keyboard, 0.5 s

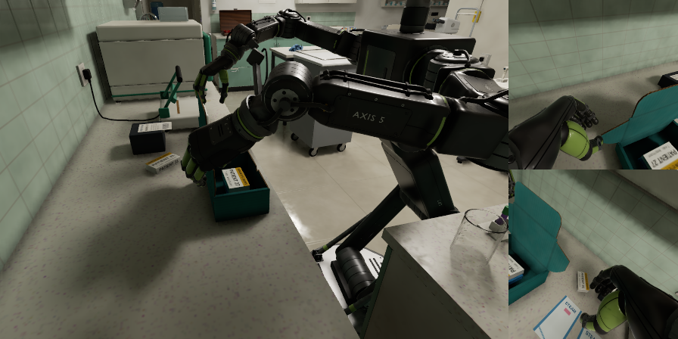R -135 270 920, -9 98 -19, -86 -17 -48, 47, tips 15 16 124, 21 78 126, 4 78 126, -12 76 122, -28 79 109. L -81 266 480, -12 85 51, 97 -2 26, 22, tips 15 -29 123, 21 -65 125, 4 -68 125, -12 -68 121, -27 -70 109. Base. Camera 464, 0 50 87, 100 0 0

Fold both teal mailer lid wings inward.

R> a22 r13 s54 k9 e6 l9 x18 thumb 0 7 0 index 0 -9 0 middle 0 -7 0 ring 0 -6 0 little 0 -6 0 L> z3 thumb 0 4 1 index 0 -3 0
